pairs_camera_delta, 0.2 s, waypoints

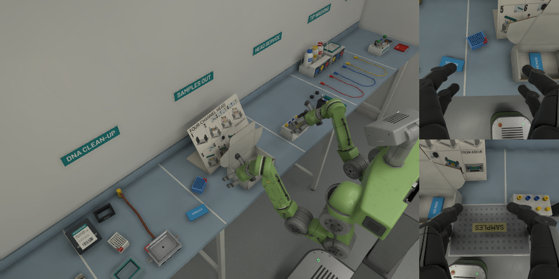R 478 -93 1709, -46 21 86, 68 -55 49, 67, tips 18 -48 150, 18 35 149, -18 69 147, -18 -69 147. L 121 167 1478, -36 25 90, 75 -49 44, 99, tips 18 58 147, 18 -58 147, -18 -58 147, -18 58 147. Base. Camera 1429, -5 -70 -71

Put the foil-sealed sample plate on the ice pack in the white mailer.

R: position x=+1 y=-1 z=+2 rotation rx=-0.2 ry=-0.1 rz=+0.1 grip=-1 thumb thumb_x=+0 thumb_y=+0 thumb_z=+0 index index_x=+0 index_y=+0 index_z=+0 middle middle_x=+0 middle_y=-28 middle_z=+4 ring ring_x=+0 ring_y=+28 ring_z=+4 | L: position x=+1 y=-1 z=+1 rotation rx=-0.2 ry=-0.1 rz=+0.1 grip=+1 thumb thumb_x=+0 thumb_y=+0 thumb_z=+0 index index_x=+0 index_y=+0 index_z=+0 middle middle_x=+0 middle_y=+0 middle_z=+0 ring ring_x=+0 ring_y=+0 ring_z=+0 | base forward=-6 left=+22 turn_left=-1.0
